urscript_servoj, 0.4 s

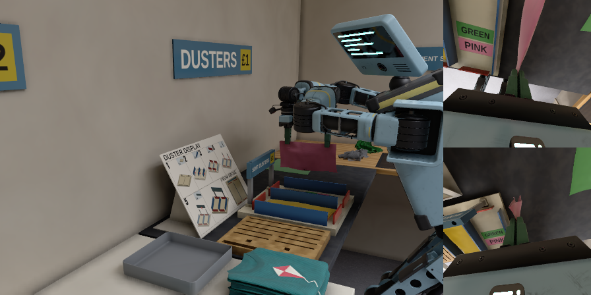R joints 128 27 -96 86 -79 90 -121, 548 -130 211, 0 0 -100, -2 -100 0, 2. L joints 117 -9 -80 88 92 -100 98, 375 -131 213, 0 0 -100, 0 -100 0, 2. Torso joints 418. Base. Camera 35 1481 551, 45 -86 -21, -89 -46 -1
servoj([2.2288, 0.4707, -1.6826, 1.5036, -1.3769, 1.5722, -2.1044]) # right
rq_move(250) # right
servoj([2.0484, -0.1496, -1.3947, 1.5435, 1.6041, -1.7385, 1.7027]) # left
rq_move(250) # left
set_torso([0.418])
set_base([0.000, 0.000, 0.0000])

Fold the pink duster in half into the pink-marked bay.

servoj([2.2273, 0.4735, -1.6826, 1.5022, -1.3770, 1.5714, -2.1087]) # right
rq_move(255) # right
servoj([2.0482, -0.1535, -1.3959, 1.5351, 1.6034, -1.7383, 1.6983]) # left
rq_move(255) # left
set_base([-0.042, 0.048, -0.0007])
